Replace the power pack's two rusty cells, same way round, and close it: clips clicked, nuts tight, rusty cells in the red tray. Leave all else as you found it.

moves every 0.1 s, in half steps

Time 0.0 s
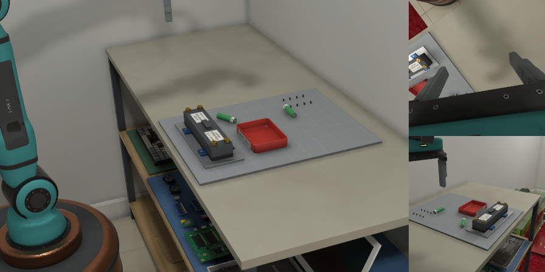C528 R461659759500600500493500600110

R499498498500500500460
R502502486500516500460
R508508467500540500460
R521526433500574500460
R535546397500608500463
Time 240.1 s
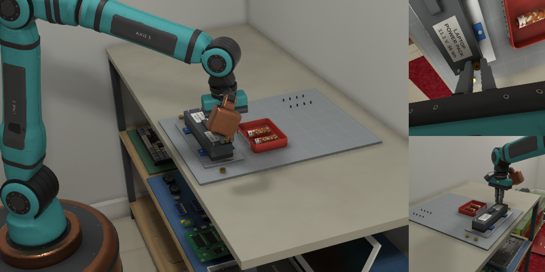C528 R500710644500600500600500508014

R498498501500644500500
R498498501500644500500
R498498501501646502500
R498498501501646502500
R498498501500646500500
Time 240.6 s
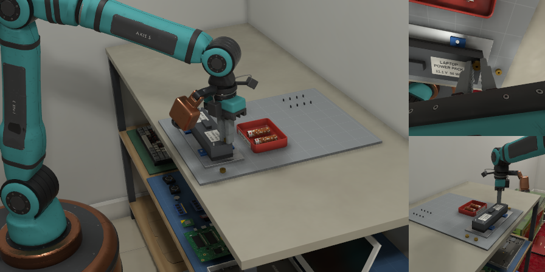C528 R500710644500600500559500420014

R498498501500642500500
R498498501500608500500
R498498501500564500500
hold
R498498501500508500500
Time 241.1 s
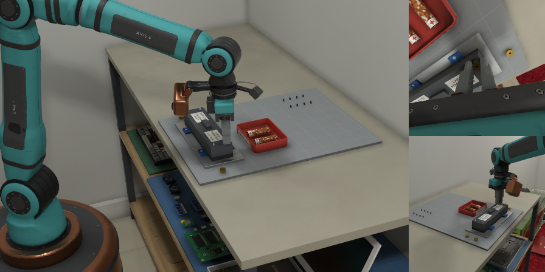C528 R500710644500600500496500400014

hold
hold
hold
R498498501500454500510
R498498501500408500508
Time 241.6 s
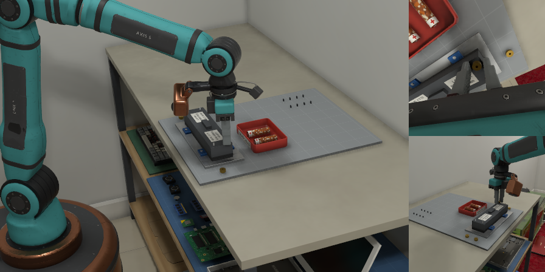C528 R500710644500600500499500400023

R498498501500370500500
R497496502500358500500
R497496502500354500500
R498496501500352500500
R498498501500352500500
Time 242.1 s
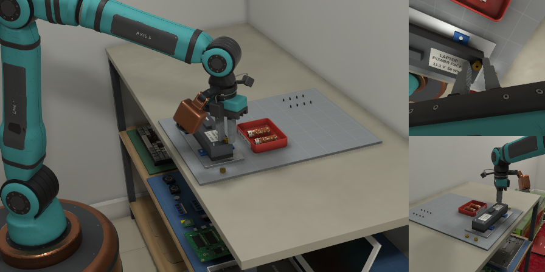C528 R500710644500600500586500450022

R498498501500352500500
R498498501500354500500
R498496501499354498500
R498496501499354498500
R497496502500352497500
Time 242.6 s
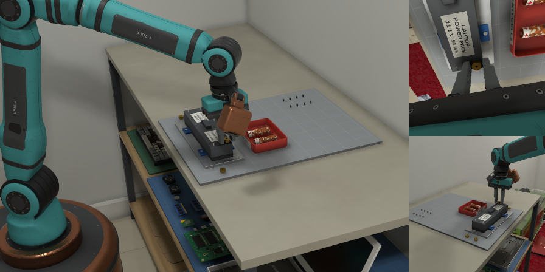C528 R500710644500600500592500538022

R497498502502352499500
R498498501500352500500
R498498501500352500500
R498498501500352500500
R497496500502352499500
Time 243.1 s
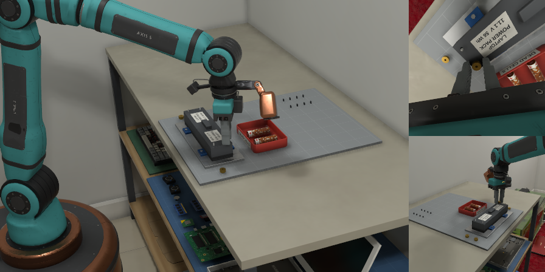C528 R500710644500600500514500599022

R497496500502354499500
R498496501502354499500
R498498501500352500500
R498498501500352500500
R498498501500352500500
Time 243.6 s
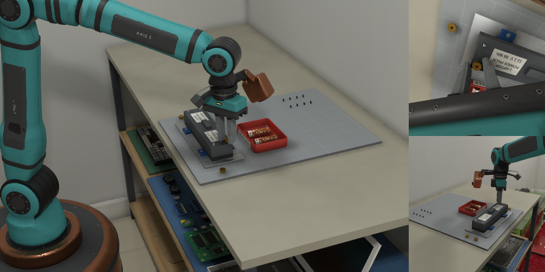C528 R500710643500600500417500555022

R498498501502354499500
R498498501500368500478
R498498501500444500500
R498498501500532500500
R498498501500604500500
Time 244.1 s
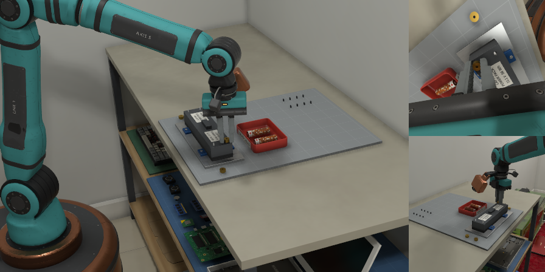C528 R500710643500600500401500512014

R498498501500636500500
R498498501500646500500
R498498501500648500500
R498498501500648500500
R498498501500648500500
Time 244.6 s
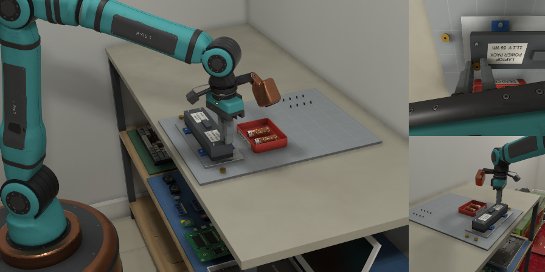C528 R500710644500600500457500590014

R498498501500648500500
R498498501500650500500
R498498501500650500500
R498498501500648500500
R498498501498648501500
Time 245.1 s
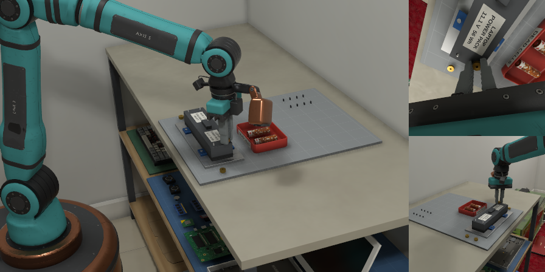C528 R500710644500600500556499583014

R498498501498648501500
R498498501498648501500
R498498501498648501500
R498498501500648500500
R498498501500648500500
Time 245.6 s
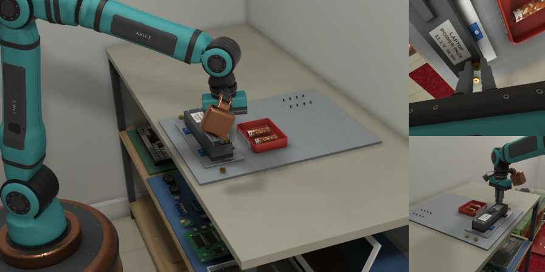C528 R500710644501600500600499495014

R498498501501638502500
R498498501501600502500
hold
hold
hold
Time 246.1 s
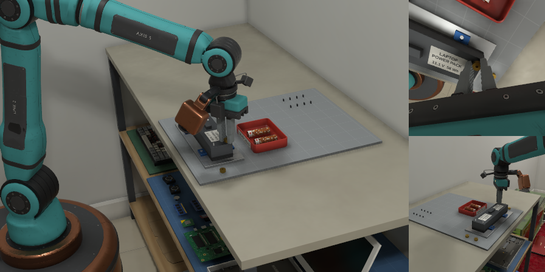C528 R500710644500600500584500445014

hold
R498498501500502500510
R498496501500502500509
hold
R498490501500496500500
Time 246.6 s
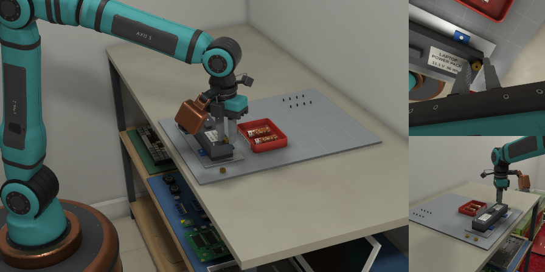C528 R500710644500600500583500444023

R497486502500486500500
R497478500499458498500
R496470498499422498500
R495470489499390498500
R494478477500372500500
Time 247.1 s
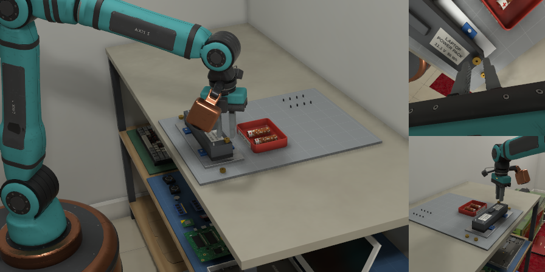C528 R500706643500600500597500476023

R491492463500366500500
R488504445500366500500
R486516436500368500500
R485532434500366500500
R486548439500364500500
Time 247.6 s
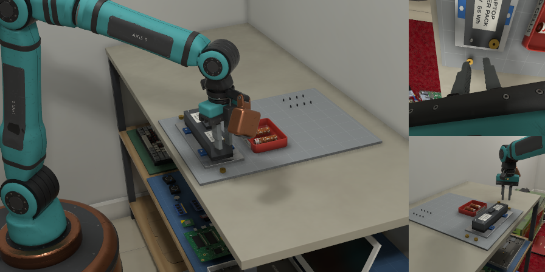C528 R498709631499600500571500570023

R489562454499360498500
R491564467500358497500
R494556485500358497500
R495544493500366500500
R497532500500392500500
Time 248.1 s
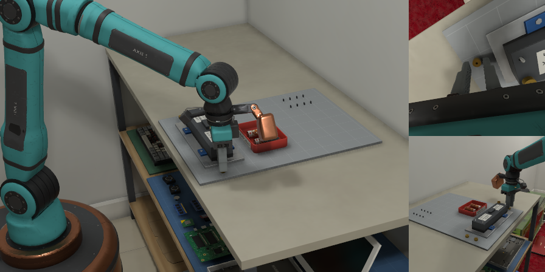C528 R497720626500600500491500600023

R498520501500424500500
R498510501500458500500
hold
hold
hold
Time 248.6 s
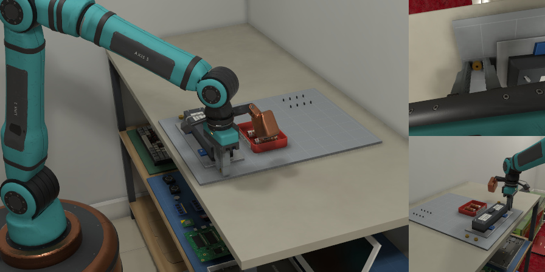C528 R497723626500600500458500591023

R498498501
R498498501500502500477
hold
hold
hold
hold
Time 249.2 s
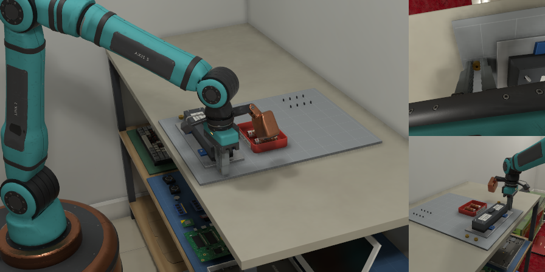C528 R497723626500600500459500591014

R497494502500494500500
R497490502500484497500
R498480501500454497500
R498470501500418500500
R498458504500388500500
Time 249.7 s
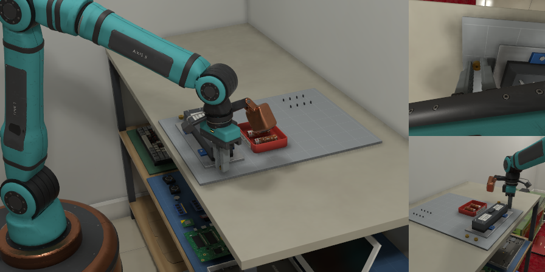C528 R496720626500600500435500576014

R495448511500370500500
R492440520500362500500
R488436531500358500500
R484442543500356500500
R479452554501356502500
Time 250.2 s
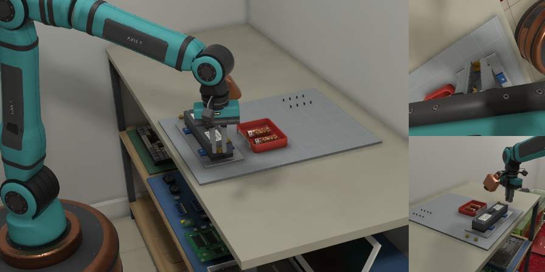C528 R495710630501600500400501500014

R479468557501356502500
R481482553500358500500
R486494542500380500500
R489504533500410500500
R492504520500444500500
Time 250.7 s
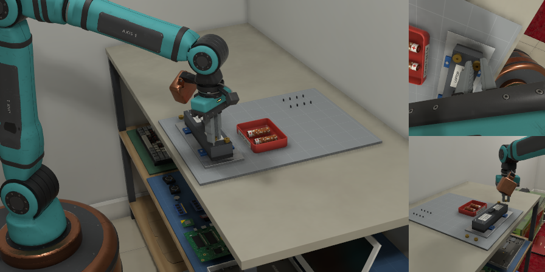C528 R492707640500600500438500421014

hold
hold
hold
hold
R498502501
R498506501
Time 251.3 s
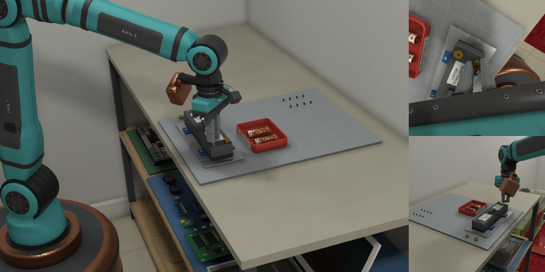C528 R492707641500600500449500414014

R498512501
R497514502500506500500
R497510502500544500500
R497506502500588500500
R498500501500624500500
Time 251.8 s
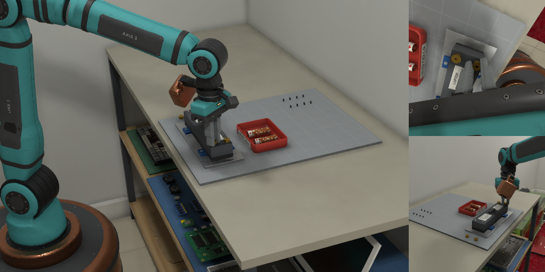C528 R492710641500600500433500425014

R498500501500638500500
R498500501500644500500
R498500501500644500500
R498500501500646500500
R498500501500646500500
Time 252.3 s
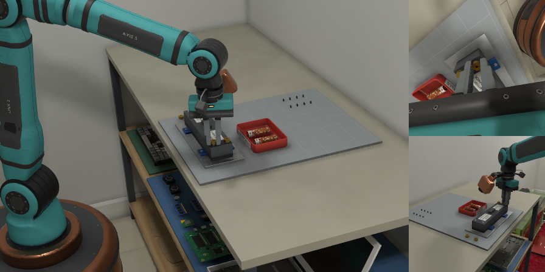C528 R492710641500600500401500514014

R497500502500646500500
R497500502500646500500
R497500502500644500500
R498500501500644500500
R498500501500644500500
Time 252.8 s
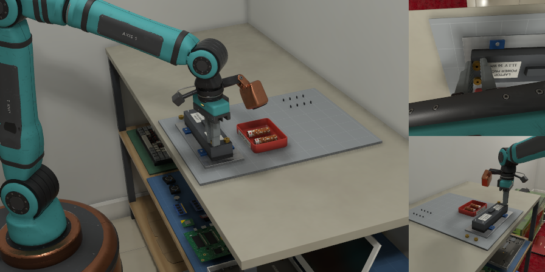C528 R492710641500600500460500592014

R498500501500646500500
R498500501500646500500
R498500501500646500500
R497500502500646500500
R497500502500646500500
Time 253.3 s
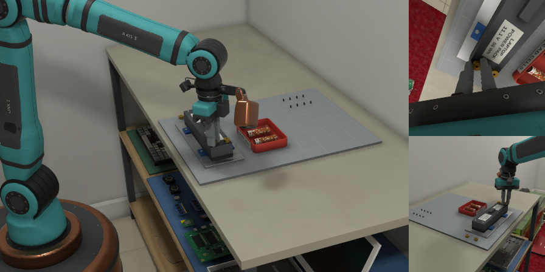C528 R492710641501600500557500582014

R497500502501646502500
R497500502501644502500
R498500501501644502500
R498500501501644502500
R498500501501646502500
